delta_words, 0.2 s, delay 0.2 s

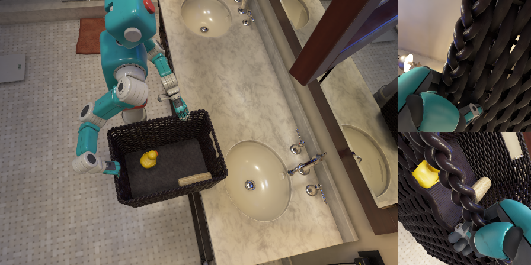R -226 1039 321, -4 99 -11, 95 7 30, 0, tips 9 46 73, 13 26 79, 3 24 78, -8 28 80, -19 32 71. L 28 1036 564, 39 86 -33, -20 43 88, 3, tips 10 -24 81, 14 -36 82, 3 -37 82, -7 -38 80, -18 -41 72. Camera 1679, 8 90 43, 100 -9 0

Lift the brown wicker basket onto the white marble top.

R right 98 down 1 away 16 tipnear 1 ccw 15t506515485i499487491m500497498r500501500l499498500 L right 24 down 1 away 77 tipnear 1 ccw 16 close 3t508463467i499516492m500505497r500504498l500505499
